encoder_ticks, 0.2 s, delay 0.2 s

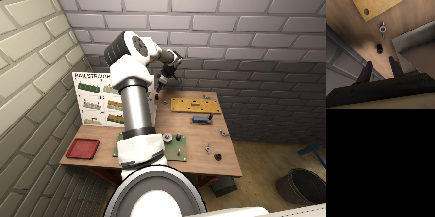R joints -11 120 137 76 67 68 64, 866 -67 110, 16 35 -92, -92 40 0, 47. Torso joints 640. Base. Camera 247 -10 628, 64 -9 -76, -13 -99 0
1923,3410,3611,2918,2808,2818,2776,47,640,0,0,2048

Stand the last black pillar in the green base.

1891,3334,3546,2916,2908,2837,2734,47,641,0,0,2048
